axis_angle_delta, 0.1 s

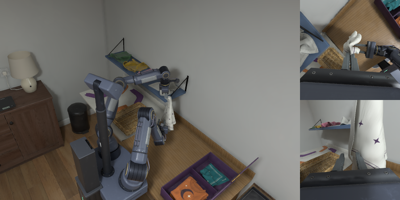R 533 132 252, 70 72 -4, 72 -70 0, 33. L 555 130 492, 20 0 -98, -68 -71 -14, 2. Base. Camera -381 -840 1445, 50 63 -60, 80 -60 4

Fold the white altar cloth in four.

right position: -0.1 -0.2 0.0; rotation: 0.42 -0.91 0.01 0.4; gripper: 1.7
left position: 0.0 0.0 0.0; gripper: 0.2
base: 0.0 0.0 0.0
